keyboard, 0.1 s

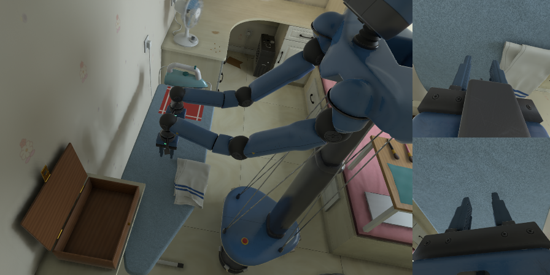R -17 1085 997, 0 100 0, -99 0 14, 40. L -43 1084 813, 0 100 -1, 99 0 -12, 38. Base. Camera 2036, 10 75 65, 99 -14 0

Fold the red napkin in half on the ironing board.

L> z3
